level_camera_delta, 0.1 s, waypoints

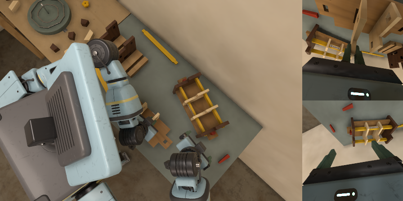R 181 835 23, 40 87 29, -60 2 80, 110. L 5 958 137, 37 84 39, -72 -1 70, 12. Base. Camera 1137, 0 97 23, 100 0 0

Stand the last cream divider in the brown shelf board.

R500500500500501501500 L501517498500501498488 B501499499
